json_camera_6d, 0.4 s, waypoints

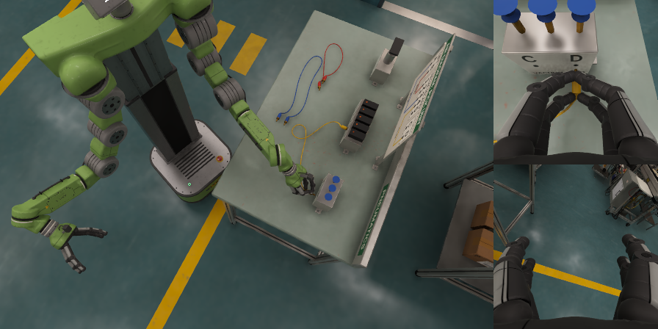R -576 322 1193, 73 58 36, -22 70 -68, 126, tips 18 -74 147, 18 74 147, -18 74 147, -18 -74 147. L 252 105 1328, 56 55 61, -50 82 -28, 0, tips 18 3 146, 18 -6 147, -18 -7 147, -18 10 147. Base. Camera 1361, -1 -32 -95
{"right": {"position": [-0.576, 0.322, 1.193], "rotation": [0.650, -0.419, -0.633, -0.219, 0.695, -0.685], "gripper": 0.126, "thumb": [0.018, -0.074, 0.147], "index": [0.018, 0.074, 0.147], "middle": [-0.018, 0.074, 0.147], "ring": [-0.018, -0.074, 0.147]}, "left": {"position": [0.252, 0.105, 1.328], "rotation": [0.658, 0.146, -0.738, -0.498, 0.820, -0.282], "gripper": 0.000, "thumb": [0.018, 0.003, 0.146], "index": [0.018, -0.006, 0.147], "middle": [-0.018, -0.007, 0.147], "ring": [-0.018, 0.010, 0.147]}, "base": [0.000, 0.000, 0.000]}

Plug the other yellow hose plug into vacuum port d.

{"right": {"position": [-0.577, 0.321, 1.193], "rotation": [0.650, -0.419, -0.633, -0.218, 0.695, -0.685], "gripper": 0.126, "thumb": [0.018, -0.074, 0.147], "index": [0.018, 0.074, 0.147], "middle": [-0.018, 0.074, 0.147], "ring": [-0.018, -0.074, 0.147]}, "left": {"position": [0.265, 0.111, 1.325], "rotation": [0.657, 0.146, -0.739, -0.499, 0.820, -0.282], "gripper": 0.000, "thumb": [0.018, -0.032, 0.118], "index": [0.018, 0.044, 0.101], "middle": [-0.018, 0.041, 0.103], "ring": [-0.018, -0.039, 0.105]}, "base": [0.000, 0.000, 0.000]}
